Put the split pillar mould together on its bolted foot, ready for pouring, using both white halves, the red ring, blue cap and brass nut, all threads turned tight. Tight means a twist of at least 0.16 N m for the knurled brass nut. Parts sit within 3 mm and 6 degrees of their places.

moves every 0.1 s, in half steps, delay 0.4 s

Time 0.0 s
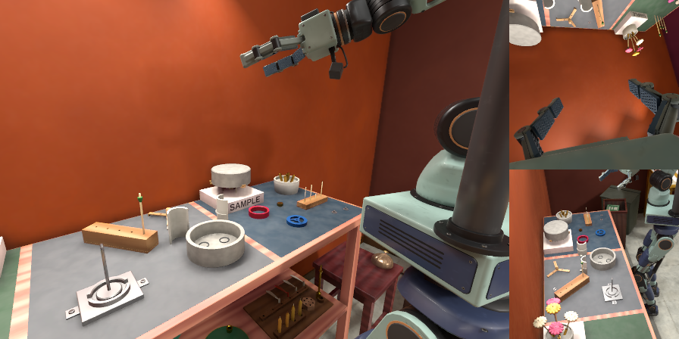C515 R496477403412535532466499406138e633427343

hold
B499501500
B497505500
B494510500
B490515501
B487520501
B484524501
B482527501
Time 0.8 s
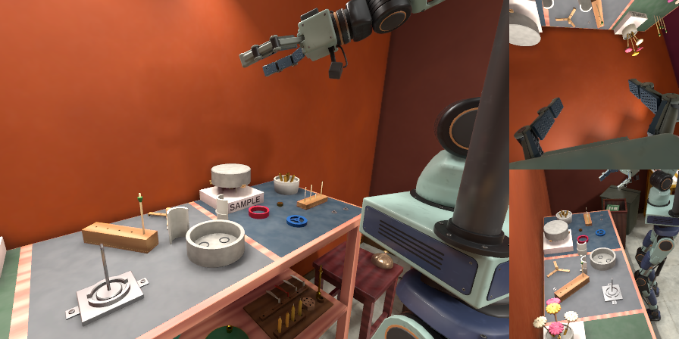C515 R495477402412535532466499406138e632427342

B480530501
B479533501
B478535501
B477536501
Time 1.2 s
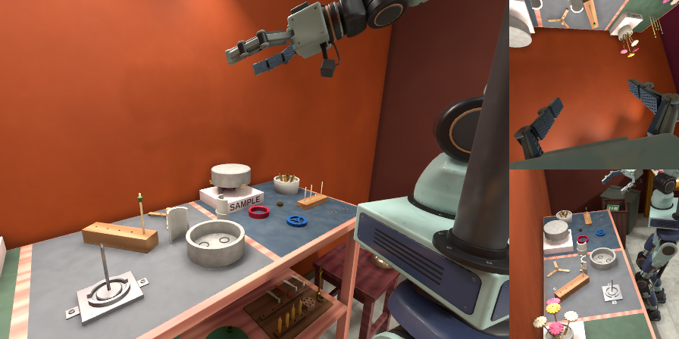C515 R489477393412535532466499406138e626427334

B476536501
B476536501
B477535501
B478533501
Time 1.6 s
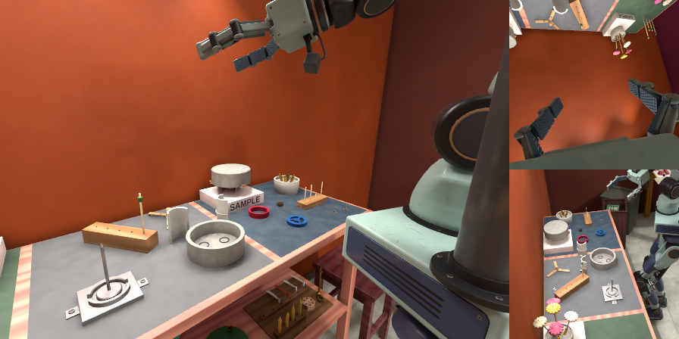C515 R478477378412535531466499406138e616427321

B479532501
B481529501
B483525501
B486522501
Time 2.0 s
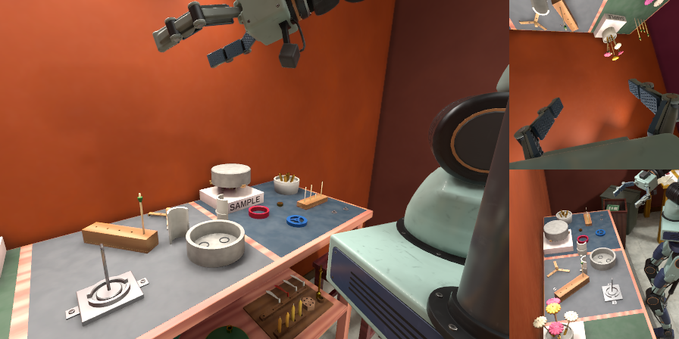C515 R466477363412535531466500406138e605427306

B489517500
B492513500
B495508500
hold
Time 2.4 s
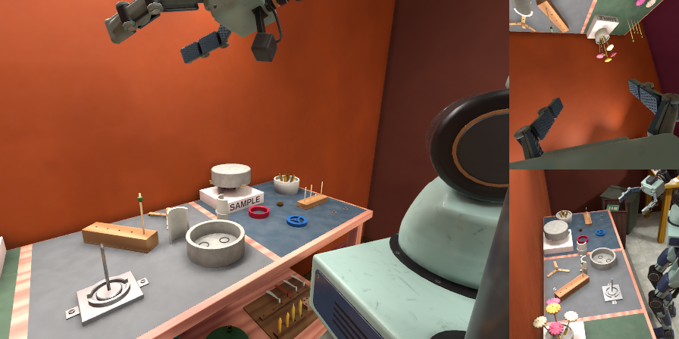C515 R457477351412535531467500406138e596427293

hold
hold
hold
hold
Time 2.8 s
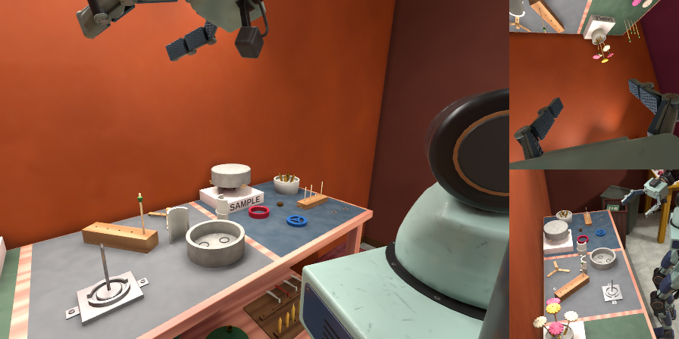C515 R454477346412535531467500406138e591427287

R500500502
R500500508498502500500
R496500517496506499500
R493500532494512499500
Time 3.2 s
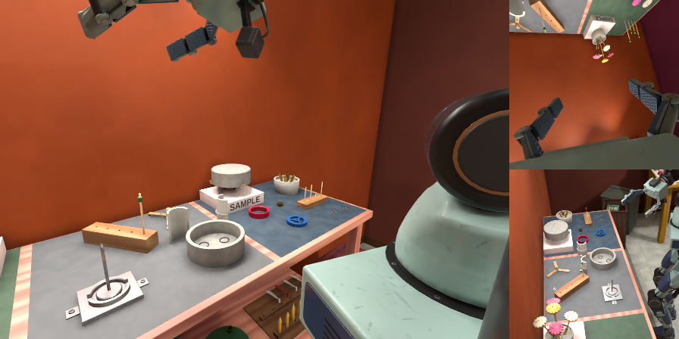C515 R454477346411535531467500406138e591427288

R489502545492518500500
R490504557489522498500
R490506570485524497500
R493510581481528498500
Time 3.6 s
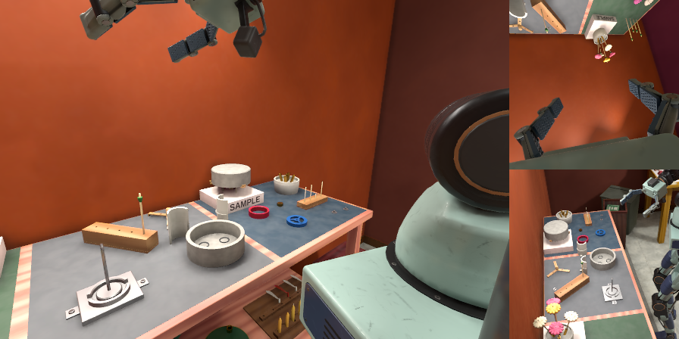C515 R453477349413536533464498407138e591426289

R494518589479534498500
R498524595477538499500e427480520
R503532602475540497500e425482530
R510542606471542496500e426486544
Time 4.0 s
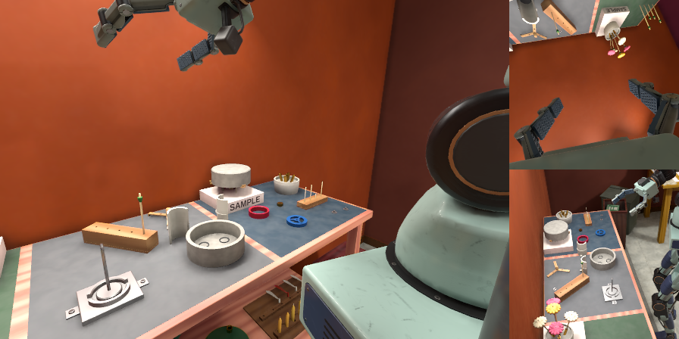C515 R451478363420541544448489415138e582422291

R517552607467544499500e426488557
R523564606463546500500e427492569
R528574602461548498500e431500578
R532582593457548499500e436508585
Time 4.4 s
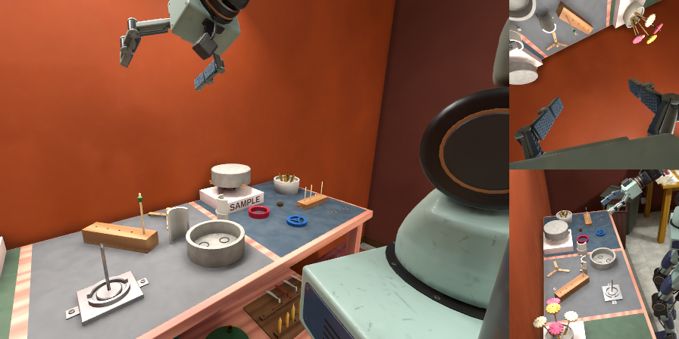C515 R451485384435552556426476437138e567418298

R534590585455548501500e444514594
R536592574453546502500e456520599
R538596563450546505500e463528604
R534594552448544507500e473534604
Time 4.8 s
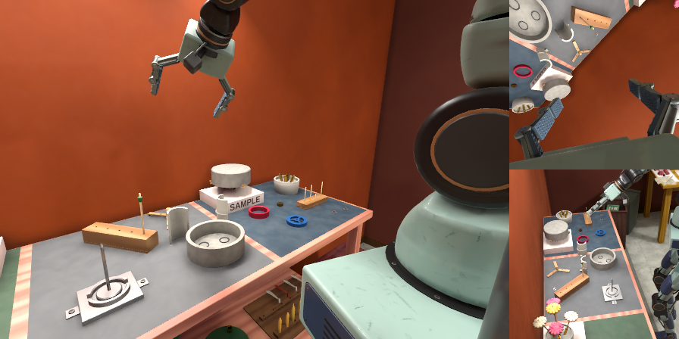C515 R456500407457570557410464475138e551416313

R531590540449542509500e485540603
R527584533449540511500e497546601
R522576528452538514500
R519566523452534516500
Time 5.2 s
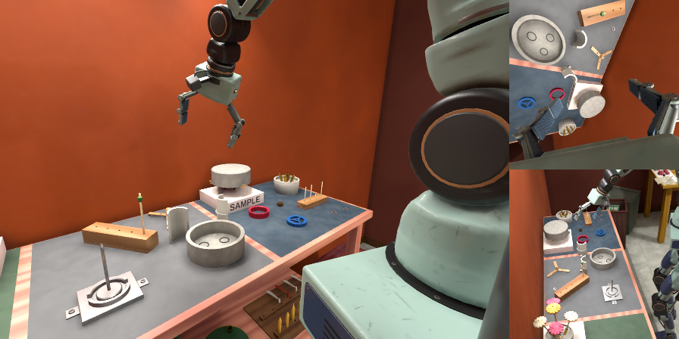C515 R464520422473588540410462523138e540421335

R517556521453532518500
R512546520457530519500
R510538518461528520500
R508528517466524522500
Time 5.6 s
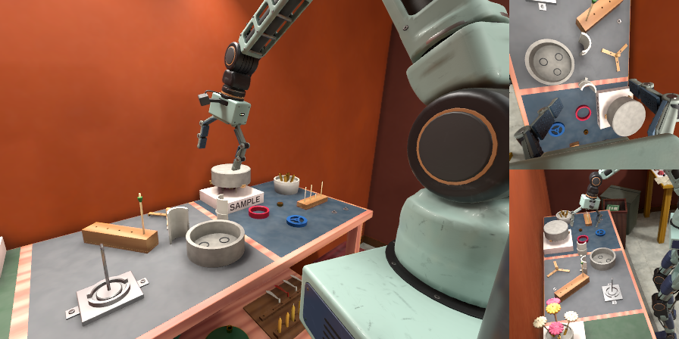C515 R470538429473595512427471562138e539431357

R508520519468520521500
R506516519473518518500
R506512517477516517500
R505506513483512514500
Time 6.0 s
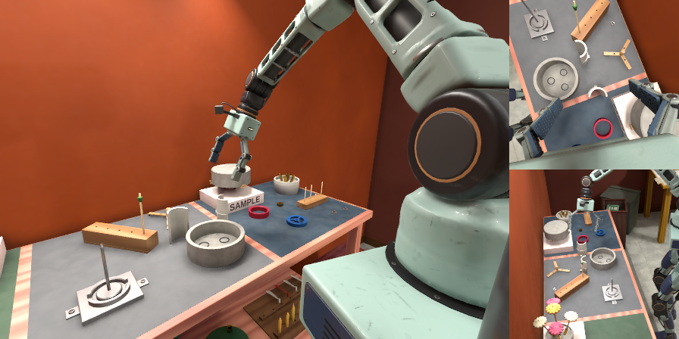C515 R472548433459591489447486583138e544443374

R506504511488508511500
R504502507491506508500
R501500504
R500500502
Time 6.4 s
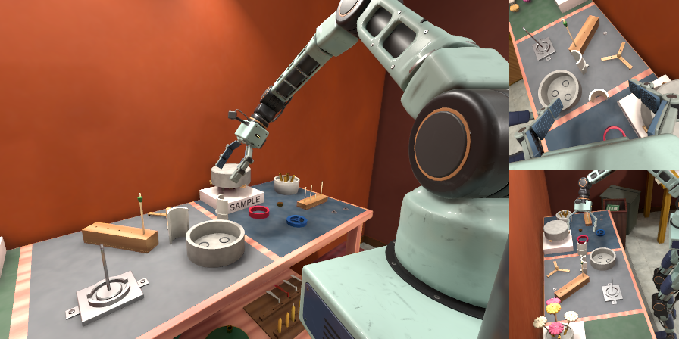C515 R474551437445581478459497591138e550453384

R500500500500500500500
hold
hold
R500512500500500500460
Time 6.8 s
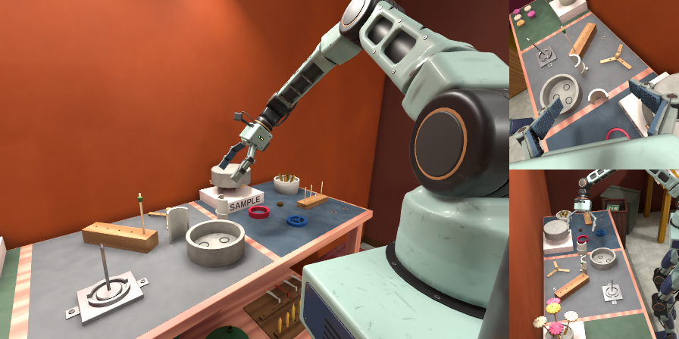C515 R474551438441577476463500593138e553457386

R500526500500500500460
R500532500500500500460
R500532500500500500460
R502532500500502498460
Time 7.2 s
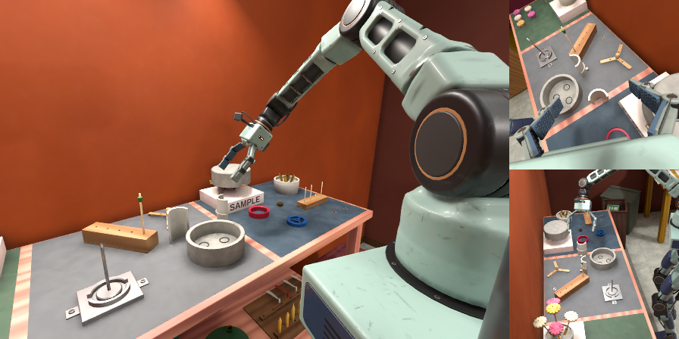C515 R475551438441577476463500593138e553457386

R502532502500502498472
R500534500
R500534500
R500532500
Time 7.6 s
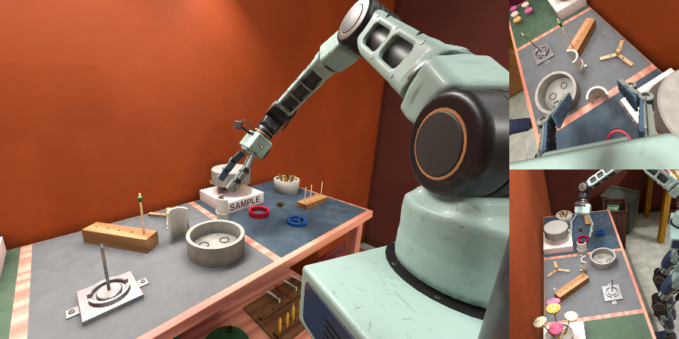C515 R475558438441577476463500593095e553460389

R500532500
R500528502
R500524500
R500514500
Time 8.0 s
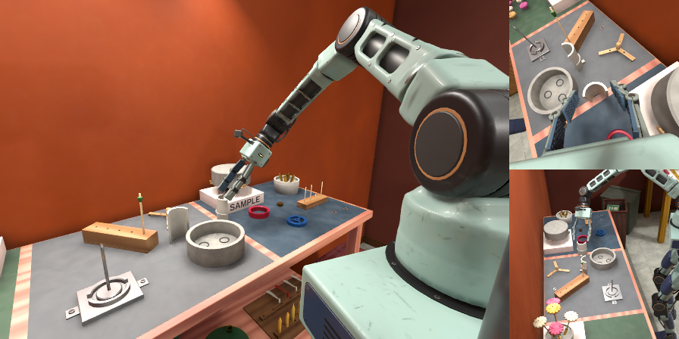C515 R475566438441577476463501593074e553464391

hold
hold
R500500500500500500481
hold
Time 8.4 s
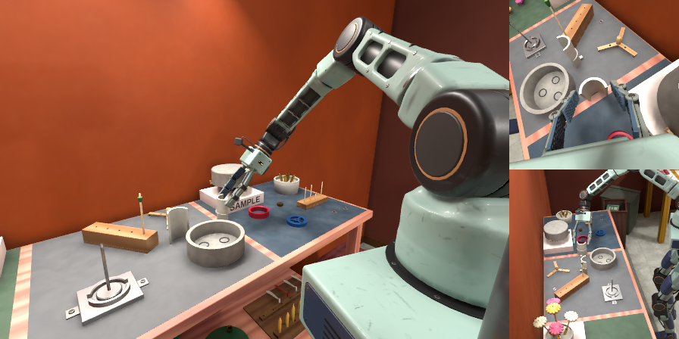C515 R475571438441577476463501593074e553468392

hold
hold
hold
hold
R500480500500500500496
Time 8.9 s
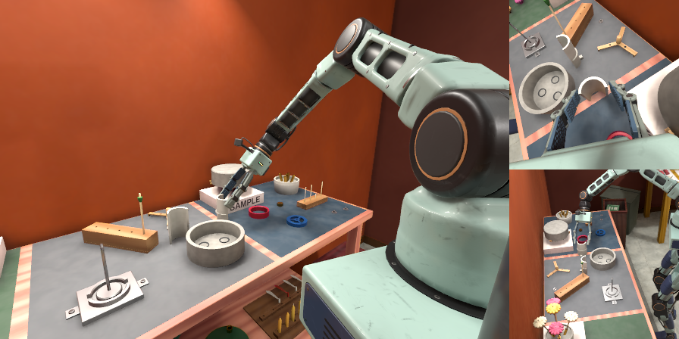C515 R475572438441577476463501593064e553468393

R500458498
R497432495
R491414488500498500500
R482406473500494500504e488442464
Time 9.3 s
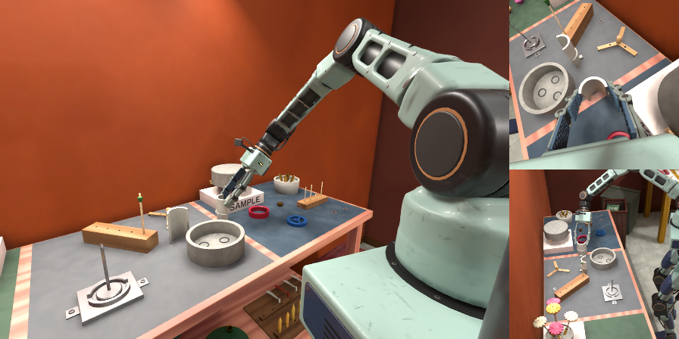C515 R475571438441577476463501593059e553468393

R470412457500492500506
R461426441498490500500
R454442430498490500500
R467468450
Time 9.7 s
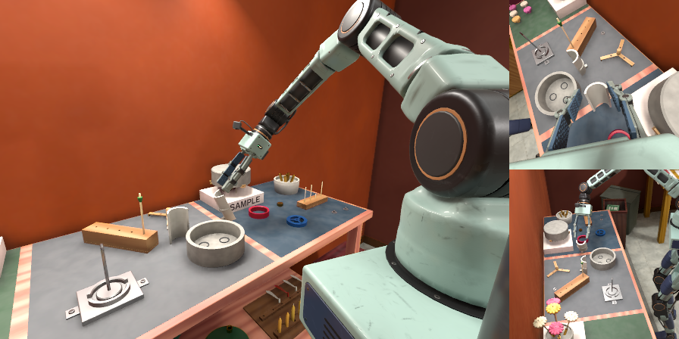C515 R474555437441577476463500593060e553459388

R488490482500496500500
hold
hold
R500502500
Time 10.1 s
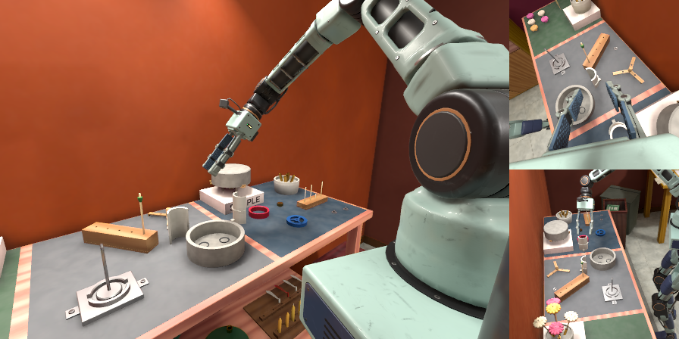C515 R465540424443577472457500590056e550448379

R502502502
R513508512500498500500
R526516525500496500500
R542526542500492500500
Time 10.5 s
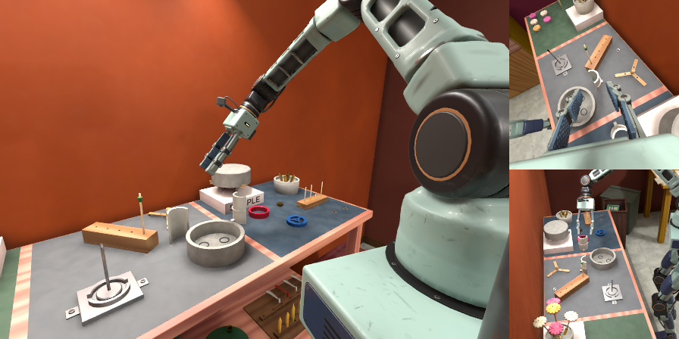C515 R464540423443577472456500590056e549447378

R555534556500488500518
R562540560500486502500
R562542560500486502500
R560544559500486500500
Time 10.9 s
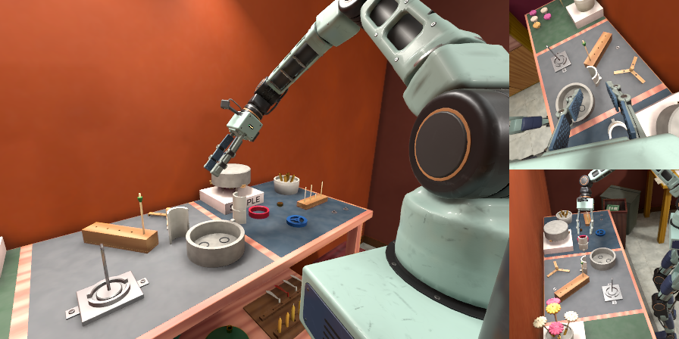C515 R468543427444577471454500589056e550449380

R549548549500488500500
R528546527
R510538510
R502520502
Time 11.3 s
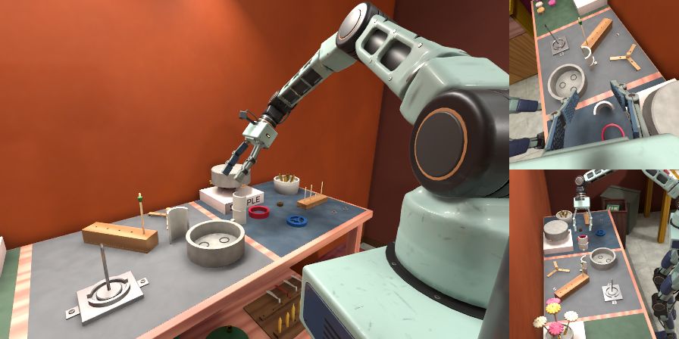C515 R482551440447577465445500583074e553462390

hold
hold
hold
R498500500
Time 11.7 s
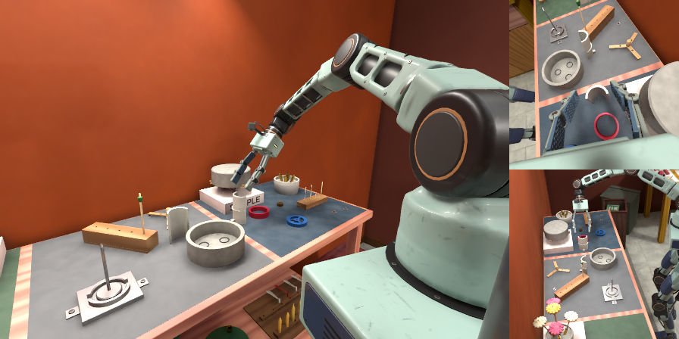C515 R487560445448576462441500581074e553474395

hold
hold
R500502500
R500514500500498498500
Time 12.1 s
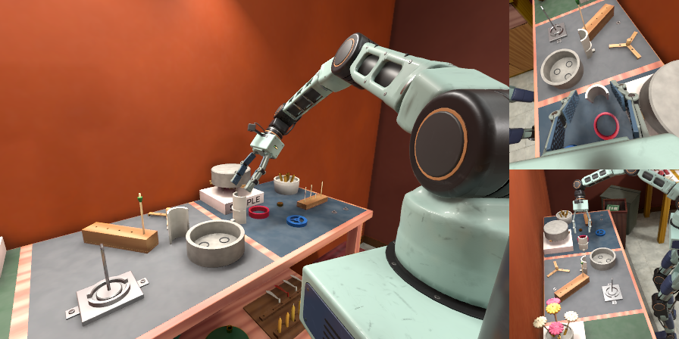C515 R487560445448577462442500581074e553474395

R500528502
R500540502
R500544500
R500536500
R500524500
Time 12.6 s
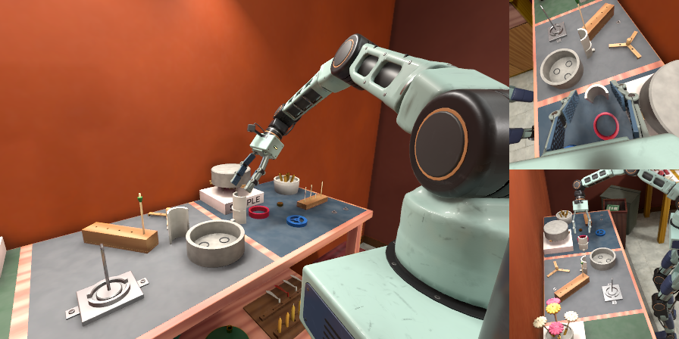C515 R487561445449577462441501581074e552475396

R500510502
hold
R500500500
R500500498502502500482
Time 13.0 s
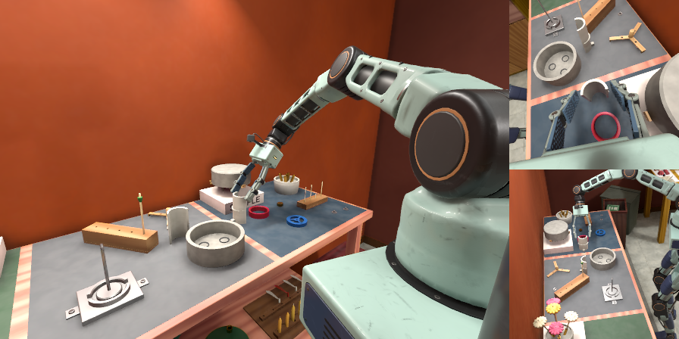C515 R487570445449577462441501581074e552480397

R500500500
R500500500500500500500
hold
R500500500
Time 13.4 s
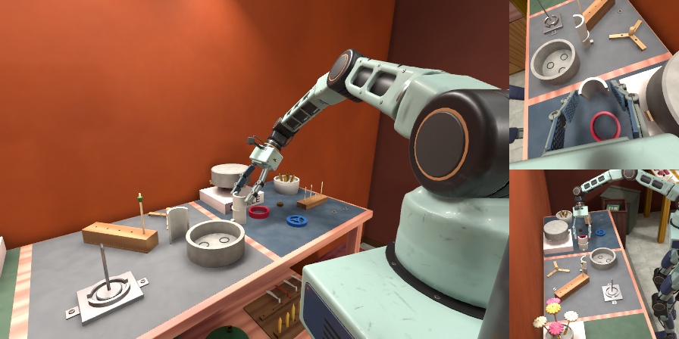C515 R487571445449577462441501581074e552481398

hold
R500500500500500500496
hold
hold
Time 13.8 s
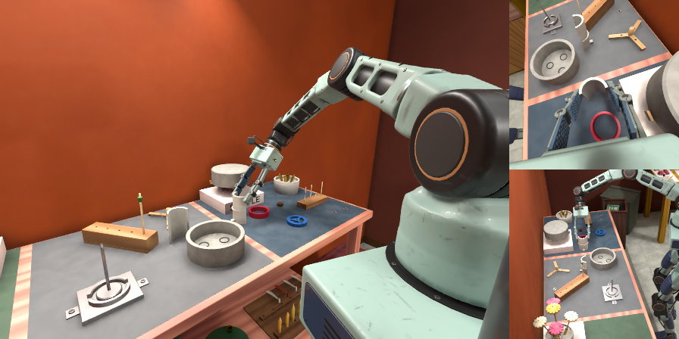C515 R487571445449577462441500581059e552480397

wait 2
R500482500
R500458500
R500430500
R497414495
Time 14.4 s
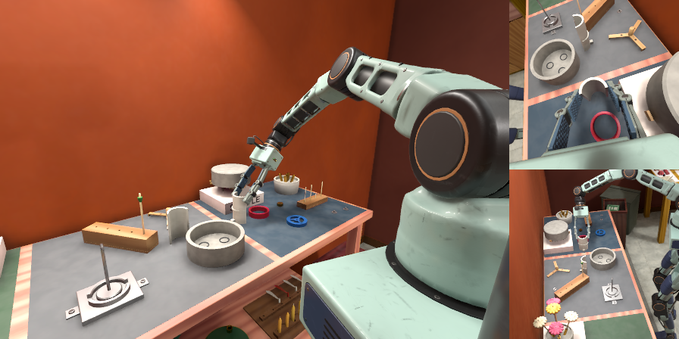C515 R487571445449577463441500581059e552480397

R483414477
R468430454498498500500
R453456432
R442476420
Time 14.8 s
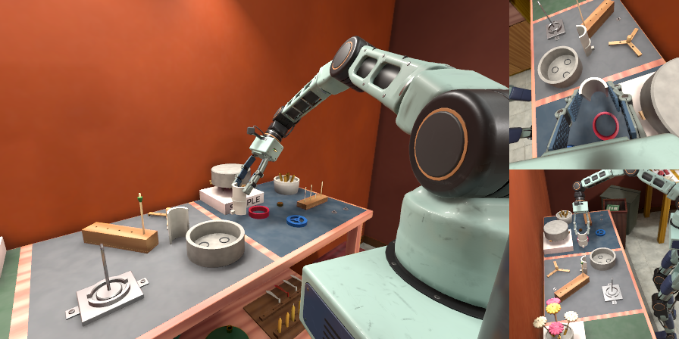C515 R487560445449578463441500581059e553476396

R439484415498498500500
R439484415500496500500
R439486417500496500500e476456466
R439484415e474460467
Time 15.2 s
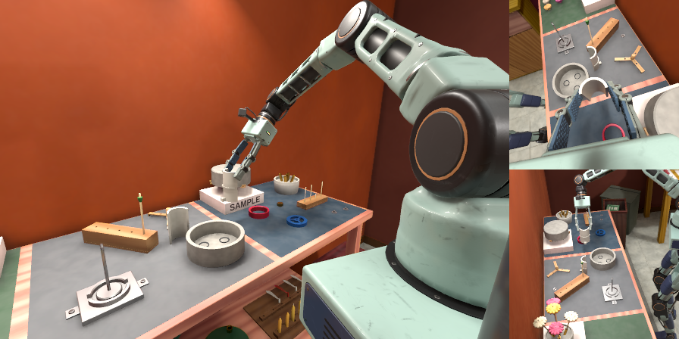C515 R479548434449578462441500581059e552462389

R441484416498498500500e479464468
R441484416
R439484415500498500500
R439484415500496500500
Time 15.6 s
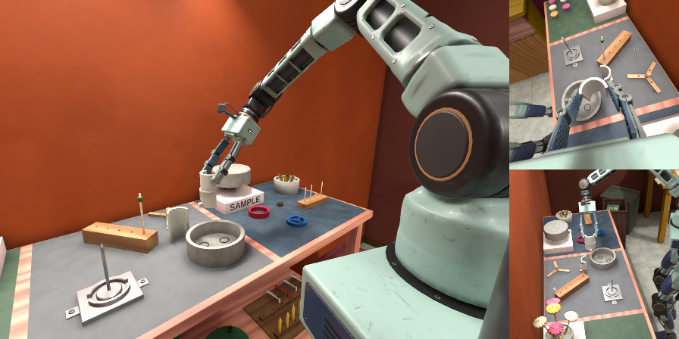C515 R466544415450578461439500579059e549451382

R441484414
R441486416
R439484415498498502500
R438484413
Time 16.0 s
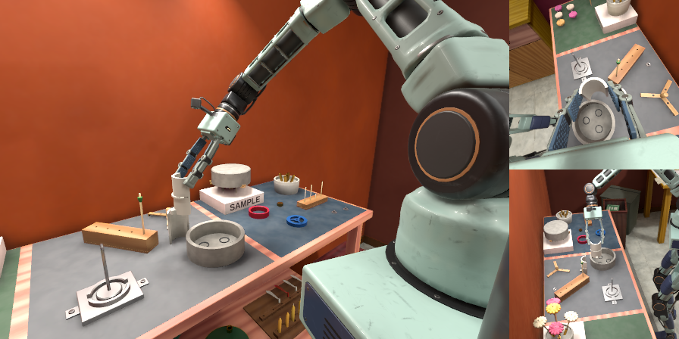C515 R452541397451578461438501579059e544443374

R441484416500498500500
R441486414500496500500
R439492417500496500500
R445508424
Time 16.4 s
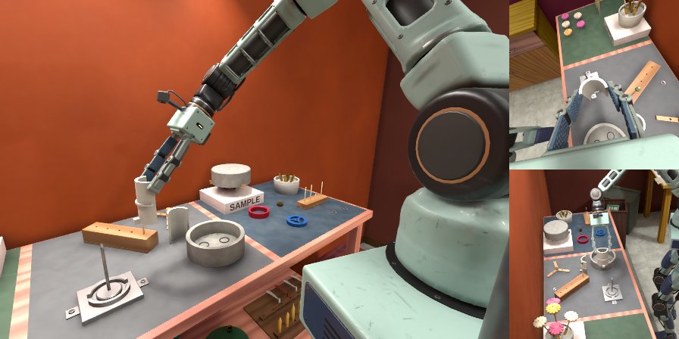C515 R439538378451577460437500578059e538438368

R468546454500498500500
R493584485
R505600503
R508596507
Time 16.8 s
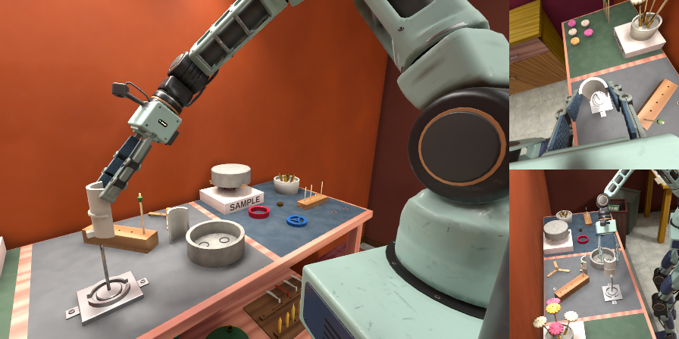C515 R426536360452577459435500576059e530436363

R507576505e484538530
R505550505e487526517
R502524502e493512508
Re498502500
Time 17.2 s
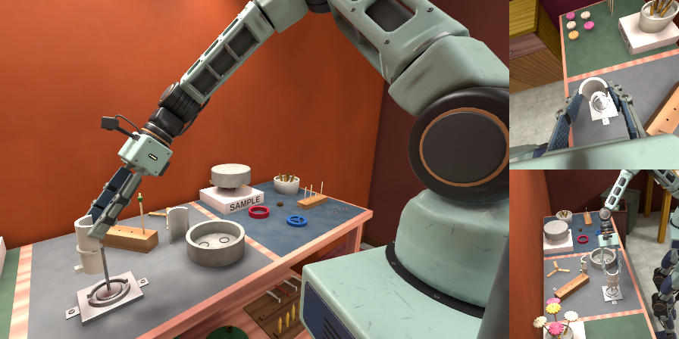C515 R423554356452577458434501575059e524444368

hold
hold
hold
R500506502
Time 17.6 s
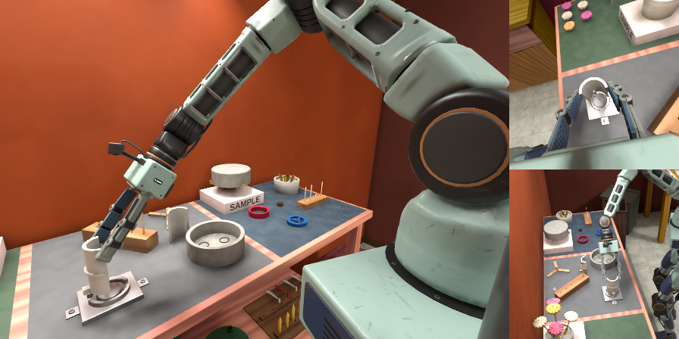C515 R424563356452577458435500576059e522450373

R500512502500502500500
R500514500
R500512498
R500512500
R500512502
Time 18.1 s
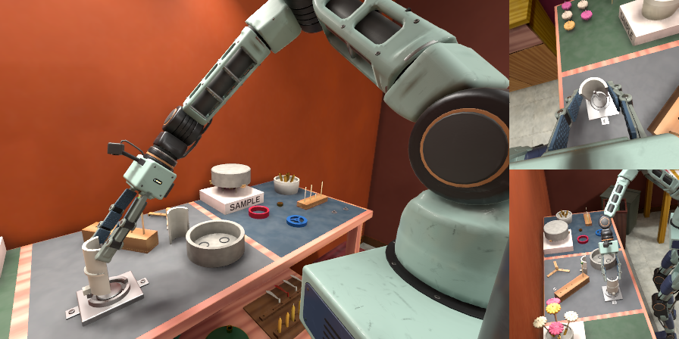C515 R424563356452577458434500576059e521450373

R500514502
R500512500
hold
hold
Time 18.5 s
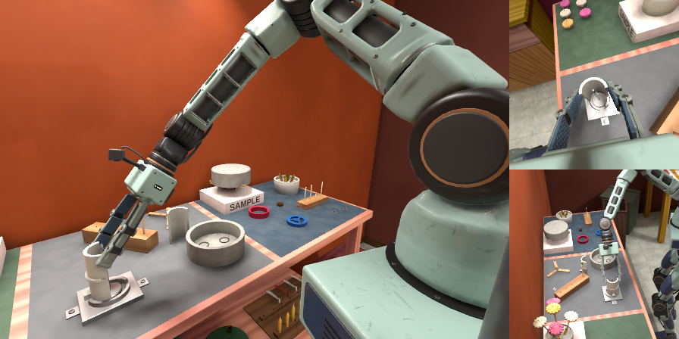C515 R424566356452577459435500576059e521452375

R500502498
hold
R500502500500500500514
R500500500
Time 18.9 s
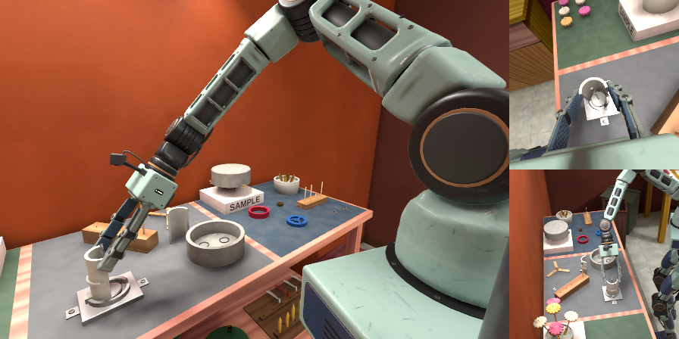C515 R424568356452577459435500576059e521454376

hold
hold
R500498500
hold
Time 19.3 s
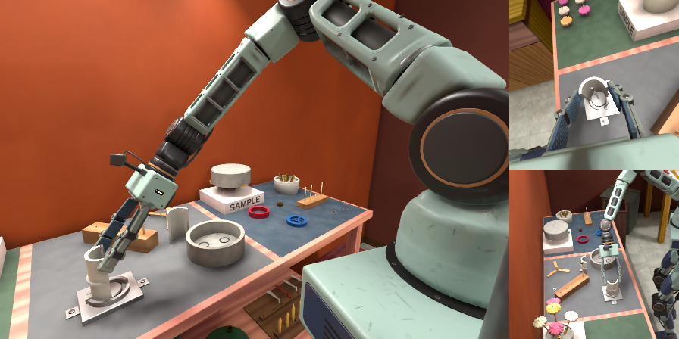C515 R424568356451577459435500576066e521454376

hold
R500480500
R500462502500502500500
R504454509500510500500
R507454521500520500500
R510466537500528500500
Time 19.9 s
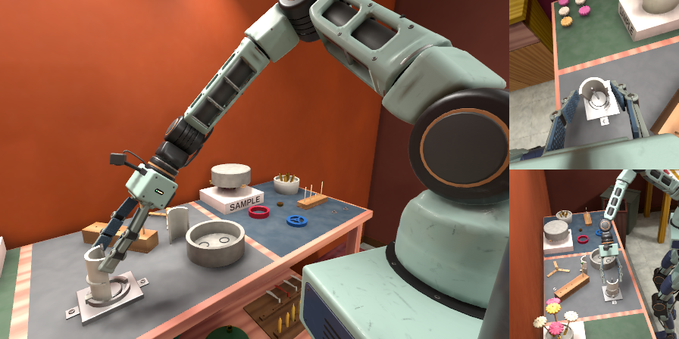C515 R424568356451577459435500576073e521453376

R514480546500532500500
R512488547500536500500
R510494539500536500500
R510498537500536500500
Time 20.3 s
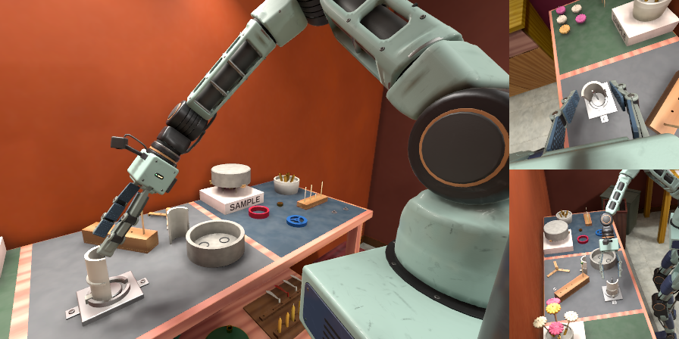C515 R425559359448577463442500581073e525446371

R513500540500536500500
R513498542500536500500
R513498542500536498500
R515498542500536498500
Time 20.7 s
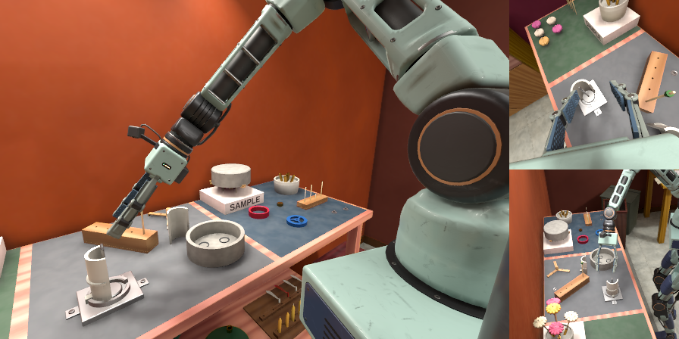C515 R427556368440577478465500594073e531441369

R514498544500536500500
R515498544500536500500
R515496544500536500500
R515494542500536500500
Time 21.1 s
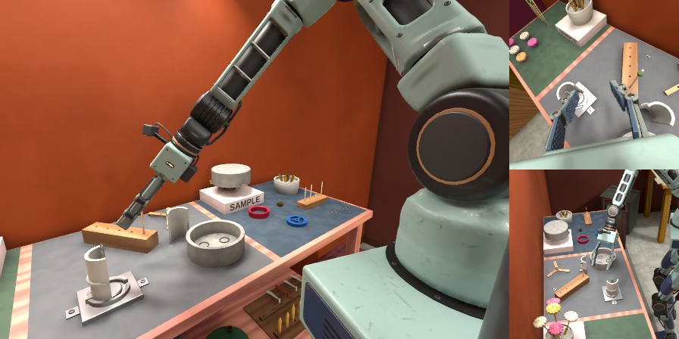C515 R430555377437577495492500600073e534439367

R513494542500536500500
R513494542502536500500e488490482
R513494542502536500500e486492481
R515494540500536500500e481492479
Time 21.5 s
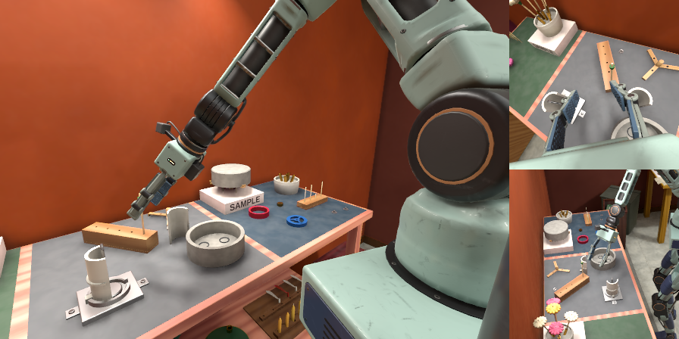C515 R433555387438577512519500598073e536437365

R512494536500536500500e477492478
R513494542500538498500e475494481
R514494546500536498500e479498486
R515498542500534500500
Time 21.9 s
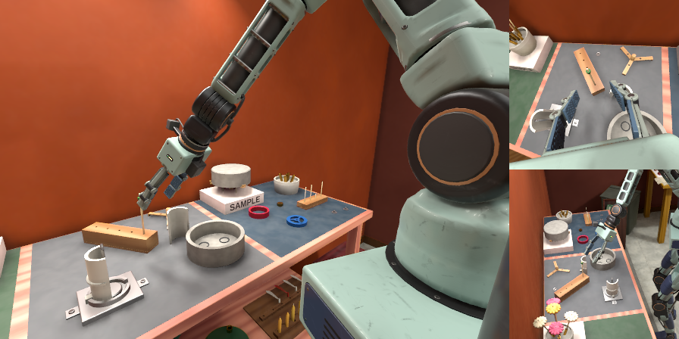C515 R436553396443577529546500589073e534435361

R513504534502532500500
R509520523502520500500
R503532512
R501524506
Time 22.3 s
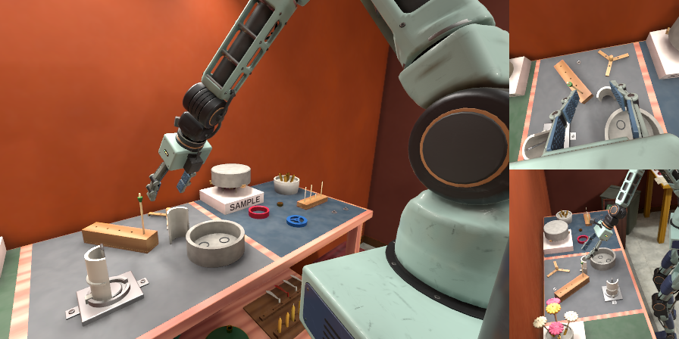C515 R439552406454578543568500573073e529434358

R500508502
hold
hold
hold
